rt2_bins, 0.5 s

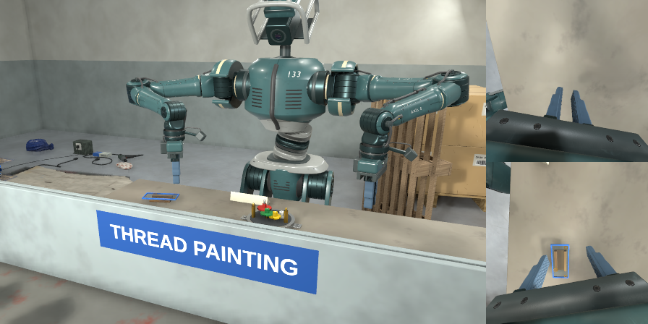R 372 -247 95, 0 -1 -100, 86 51 0, 72. L 400 352 110, -1 1 -100, 99 -16 -1, 18. Base. Camera 1386 419 492, -88 -38 -28, -39 92 0

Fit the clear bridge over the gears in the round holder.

0 127 80 98 128 129 86 89 128 128 128 128 128 128 213 128 128 128
